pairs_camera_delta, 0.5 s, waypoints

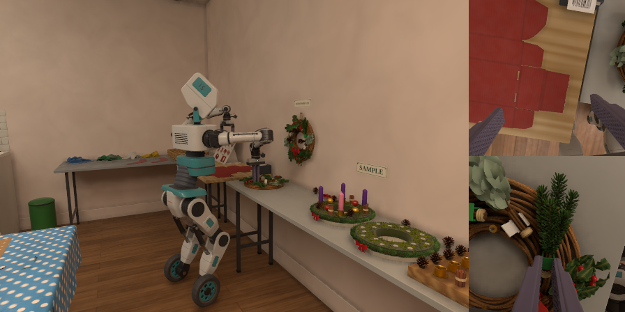R 157 179 2146, 2 99 14, -90 8 -43, 15. L -58 -132 2467, 2 99 14, 64 10 -76, 128. Base. Camera 535, -2 -99 -14

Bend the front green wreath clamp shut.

R: position x=+15 y=-22 z=-4 rotation rx=-1.3 ry=-7.4 rz=-0.5 grip=+3 | L: position x=+3 y=+1 z=+1 rotation rx=-0.1 ry=+0.0 rz=+0.2 | base forward=+1 left=+0 turn_left=+0.0
